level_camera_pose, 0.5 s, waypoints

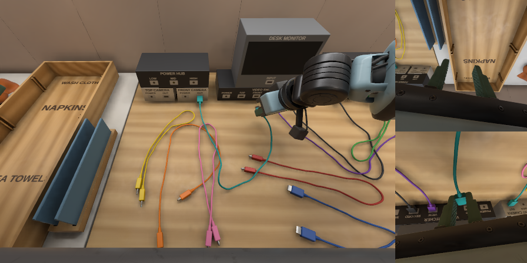R 194 366 351, -15 87 47, -96 0 -30, 19. L -389 193 250, 7 96 26, -96 0 26, 45. Base. Head 0 53. Camera 428, 0 80 60, 100 0 0
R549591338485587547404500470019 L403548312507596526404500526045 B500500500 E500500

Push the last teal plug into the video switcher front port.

R551595348501587549400501500000 E500499
